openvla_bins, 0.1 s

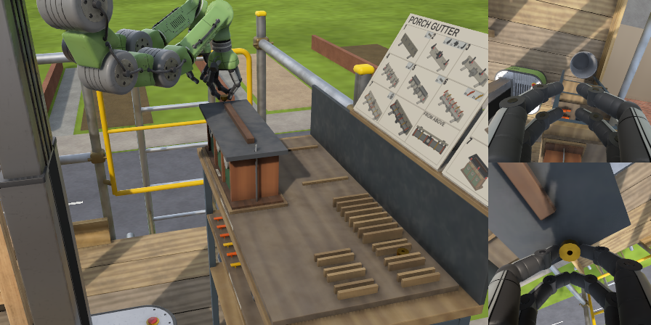R -58 -224 1594, 6 84 54, -96 -10 27, 18, tips 19 -17 146, 18 18 146, -18 6 142, -18 -5 142. L -166 -313 1830, 2 90 43, 92 -19 35, 15, tips 18 15 146, 18 -15 146, -18 -16 146, -18 15 147. Base. Camera 685, -2 -90 -43

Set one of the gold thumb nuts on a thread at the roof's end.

128 129 129 128 128 128 7 127 126 129 129 131 130 128 129 129 128 126 129 128 128 128 128 128 128 30 128 128 128 128 128 128 128 128 128 128 128 128 128 128 128
